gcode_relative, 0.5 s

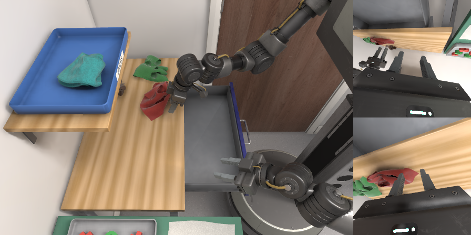R 603 -92 853, 32 -5 -95, 6 100 -3, 42. L 438 195 887, 75 -40 -53, 47 88 0, 44. Base. Camera 555 516 1557, 3 -61 -79, -100 -2 -2

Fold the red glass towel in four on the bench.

T1 G91 G1 X0.5 Y-0.1 Z0.2 A0.1 B0.5 C0.0 S42.3
T2 G91 G1 X0.3 Y0.0 Z-0.1
M100 (base) 77.5 0.0 0.0
